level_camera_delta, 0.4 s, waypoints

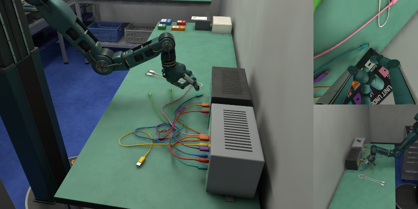R 155 577 994, 73 68 5, 68 -73 5, 32, tips 0 29 106, 19 11 153, -19 11 153. Base. Camera 1488, -1 56 83, 100 1 0

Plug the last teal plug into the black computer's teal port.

R515507516501448496499t500500500i501500499m500500500 B500500500
